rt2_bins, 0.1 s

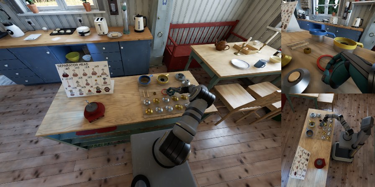R 516 -186 13, -12 58 -80, 98 20 0, 0, tips 15 30 90, 17 44 92, 5 36 55. Base. Head -8 52. Camera 14 147 725, 61 -9 -79, -15 -99 0

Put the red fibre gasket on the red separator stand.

0 128 128 134 128 128 128 254 128 128 128 128 128 128 128 129 128 128 128 128 128 128
